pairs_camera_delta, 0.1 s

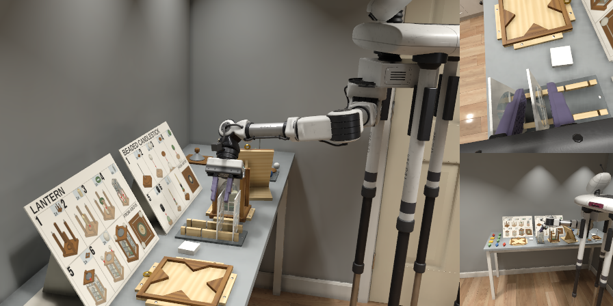R -30 136 1447, -16 91 -38, -98 -9 20, 30. Base. Camera 672, 3 -96 -28

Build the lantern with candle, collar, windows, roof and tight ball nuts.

position x=+0 y=+0 z=+0 rotation rx=+0.0 ry=+0.1 rz=+0.0 grip=-30 | base forward=+0 left=+0 turn_left=+0.0
